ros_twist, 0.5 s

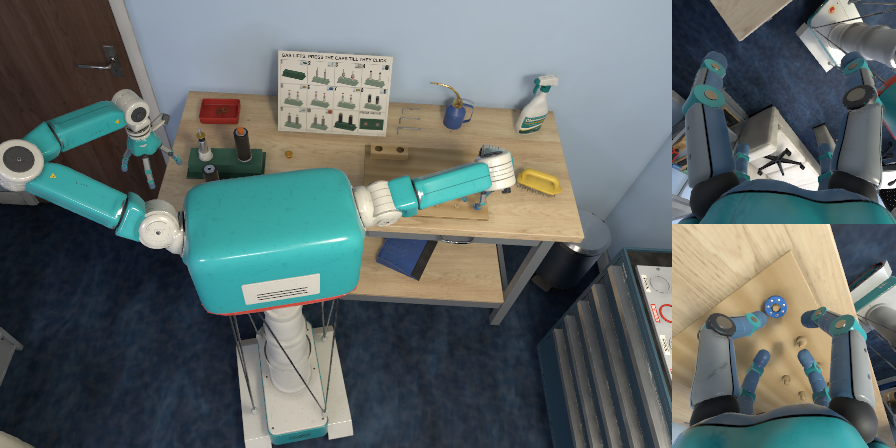R 256 -703 70, 0 1 -100, 1 100 1, 50, tips 0 -32 123, 31 0 123, 0 31 123, -32 0 123. L 295 303 391, 0 1 -100, 1 -100 -1, 126, tips 0 73 123, 73 0 123, 0 -73 123, -73 0 123. Base. Camera -759 19 1552, 55 -13 -83, -19 -98 3

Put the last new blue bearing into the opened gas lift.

right_twist: {linear: {x: -0.008, y: -0.032, z: -0.022}, angular: {x: 0.01, y: 0.00, z: 0.02}}
right_gripper: {position: 0.050}
right_thumb: {thumb_x: 0.000, thumb_y: 0.000, thumb_z: 0.000}
right_index: {index_x: 0.000, index_y: 0.000, index_z: 0.000}
right_middle: {middle_x: 0.000, middle_y: 0.000, middle_z: 0.000}
right_ring: {ring_x: 0.000, ring_y: 0.000, ring_z: 0.000}
left_twist: {linear: {x: -0.004, y: 0.002, z: 0.000}, angular: {x: 0.00, y: 0.00, z: 0.00}}
left_gripper: {position: 0.126}
left_thumb: {thumb_x: 0.000, thumb_y: 0.000, thumb_z: 0.000}
left_index: {index_x: 0.000, index_y: 0.000, index_z: 0.000}
left_middle: {middle_x: 0.000, middle_y: 0.000, middle_z: 0.000}
left_ring: {ring_x: 0.000, ring_y: 0.000, ring_z: 0.000}
cmd_vel: {linear: {x: -0.001, y: 0.000}, angular: {z: -0.001}}
